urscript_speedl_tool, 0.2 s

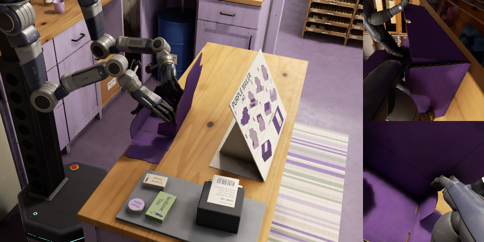R -67 850 1179, 8 100 -3, 94 -9 -34, 96, tips 15 -35 107, 21 128 109, 4 130 109, -13 129 106, -30 123 86. L 29 867 1355, 66 67 -34, 36 12 93, 41, tips 13 -22 124, 19 -82 125, 3 -75 125, -12 -73 122, -27 -75 109. Base. Camera 1810, 2 59 81, 100 -4 0

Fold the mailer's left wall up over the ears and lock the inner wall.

speedl(in_tool([0.000, -0.016, 0.008, 0.00, 0.00, 0.00]), a=5) # right
rq_move(0) # right
set_thumb([0.000, 0.000, 0.000]) # right
set_index([0.000, 0.000, 0.000]) # right
set_middle([0.000, 0.000, 0.000]) # right
set_ring([0.000, 0.000, 0.000]) # right
set_little([0.000, 0.000, 0.000]) # right
speedl(in_tool([0.000, 0.000, 0.000, 0.00, 0.00, 0.00]), a=5) # left
rq_move(148) # left
set_thumb([0.000, -0.001, -0.005]) # left
set_index([0.004, 0.002, -0.005]) # left
set_middle([0.000, 0.000, 0.000]) # left
set_ring([0.000, 0.000, 0.000]) # left
set_little([0.000, 0.000, 0.000]) # left
set_base([0.000, 0.000, 0.00])
